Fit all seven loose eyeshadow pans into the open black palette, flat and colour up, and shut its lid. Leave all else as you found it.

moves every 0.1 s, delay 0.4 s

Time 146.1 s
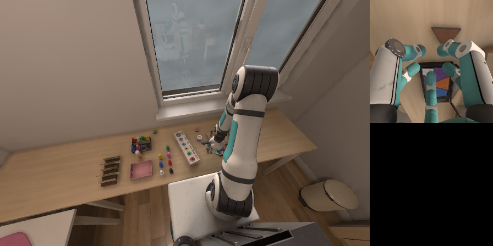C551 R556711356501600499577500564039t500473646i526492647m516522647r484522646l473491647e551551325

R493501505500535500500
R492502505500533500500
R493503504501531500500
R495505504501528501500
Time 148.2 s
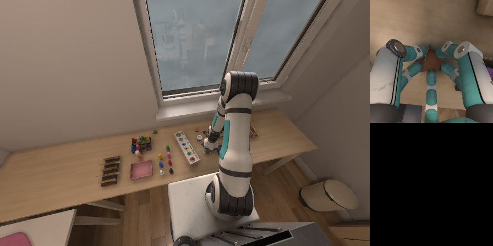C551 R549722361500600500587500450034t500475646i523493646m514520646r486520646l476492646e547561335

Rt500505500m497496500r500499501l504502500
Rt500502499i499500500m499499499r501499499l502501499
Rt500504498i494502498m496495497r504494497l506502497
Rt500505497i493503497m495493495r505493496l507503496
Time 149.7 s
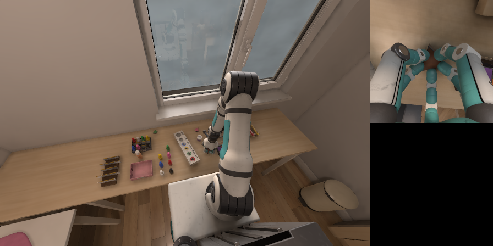C551 R549722362500600500587500450022t500481645i519494645m511515645r489516645l482492645e547561335

R500494499
R500495499
hold
hold
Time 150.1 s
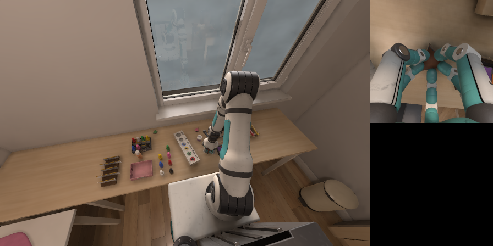C551 R549721362500600500587500450022t500481645i519494645m511515645r489516645l482492645e547560335

hold
R501504499
R501508499
R500507499t500500499i498500500m499498499r501498499l501503499
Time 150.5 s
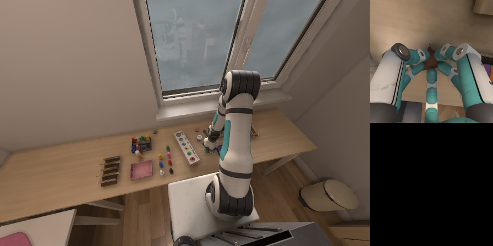C551 R549720361500600500587500450022t500481645i519495645m511515645r489516645l482492645e547559333

Rt500496500i502499500m501502500r498501500l497502500
Rt500494501i504498501m503505501r496504501l494501501
Rt500494502i505498502m504506502r496504502l494501501
Ri504498502m504506503r497504502l495500502
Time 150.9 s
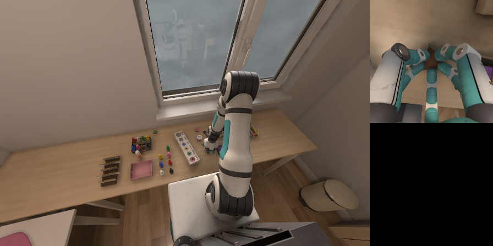C551 R549722361500600500587500450022t500481645i519495645m511515645r489516645l482491645e547560335

Rt500497501i503499501m503505502r498503501l496499501
Rm501502500l498499500
R501500500t500499500r499501500
Rt500504500i496501500m497496500r503496500l505501500
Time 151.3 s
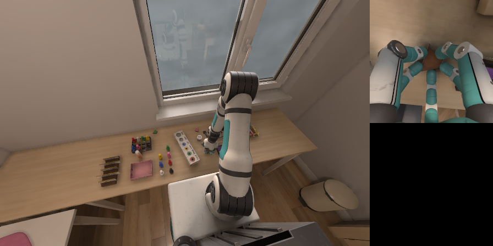C551 R549722361500600500587500450032t500475646i523493646m514519646r486520646l477493646e547561335

Rt500505500i495501500m497496500
Rt500505500m497496500r503495500
Rt500501500i499500500r501499500l501500500
Rt500504498i495502497m497495497r504495497l505502497
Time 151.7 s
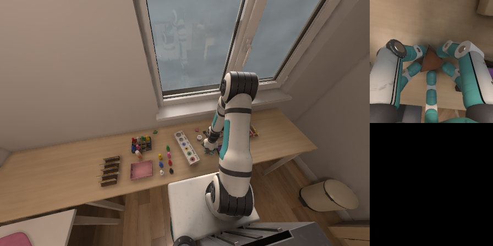C551 R549722361500600500587500450037t500474647i525492647m516521646r484522647l475492646e547561335

Rt500507496i490503495m494492495r506491494l510504495
Rt500509496i488504494m493490494r508489493l512505494
Rt500508496l510505495
Rt500503499i494501498m497496498r503495498l504504498
Rt500502499i494501497m497496498r503494497l505504497
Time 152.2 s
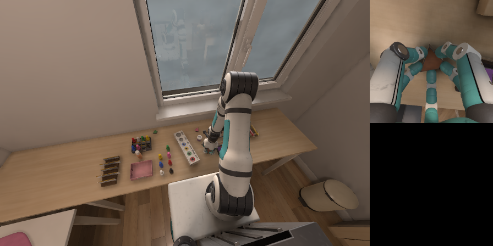C551 R549722362500600500587500450030t500477647i522493647m514519647r486519648l478492647e547561335

Rt500503498i493501496m496495497r504493496l506504496
Rt500504498i492502496m495494497r505492496l507505496
R500501499i491502496l508505496
hold
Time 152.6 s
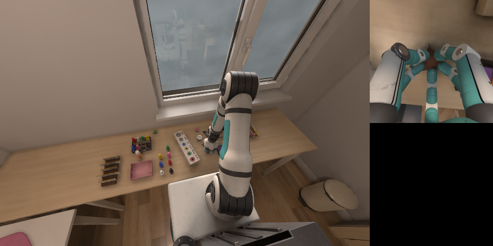C551 R549722362500600500587500450022t500481645i519495645m511515645r489517645l482492645e547561335

R500500498m496494496
R500500498500499501500
R501499499
R501499499500500500500
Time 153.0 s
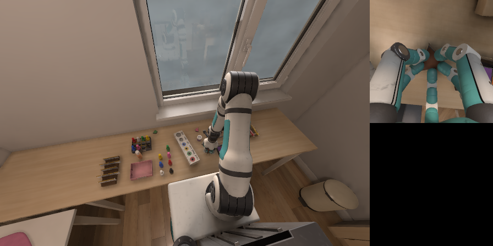C551 R549722362500600500587500450022t500481645i519495645m511515645r490516645l482491645e547561335

R500497499
R500494499
R501493499
hold
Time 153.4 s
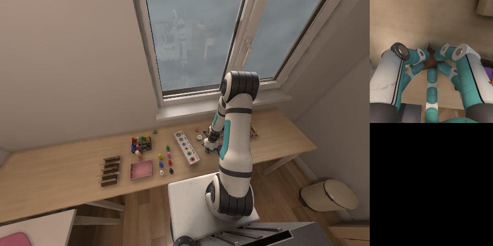C551 R549721362499600500587501451022t500481645i519495645m511515645r490516645l483491646e547560335

hold
hold
R500493500
R501486499500498500500
